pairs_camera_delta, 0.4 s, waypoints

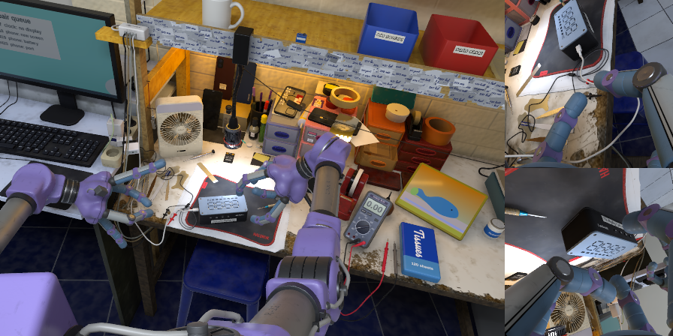R 10 85 1088, -67 45 59, -74 -40 -54, 7, tips 0 26 143, 62 0 179, 0 52 179, -62 0 179. L -286 106 1042, 83 25 50, 30 56 -77, 18, tips 0 21 177, 144 0 159, 0 -17 177, -144 0 159. Camera 1633, 10 -74 -67

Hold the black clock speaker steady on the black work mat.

R: position x=-36 y=-5 z=+3 rotation rx=-0.7 ry=-4.0 rz=-2.2 grip=+1 index index_x=+1 index_y=+0 index_z=+1 middle middle_x=+0 middle_y=+0 middle_z=+0 ring ring_x=-1 ring_y=+0 ring_z=+1 | L: position x=+20 y=+18 z=+11 rotation rx=+1.1 ry=+1.5 rz=+1.4 grip=-4 thumb thumb_x=+0 thumb_y=+0 thumb_z=+1 index index_x=+1 index_y=+0 index_z=-1 middle middle_x=+0 middle_y=-5 middle_z=+2 ring ring_x=-1 ring_y=+0 ring_z=-1
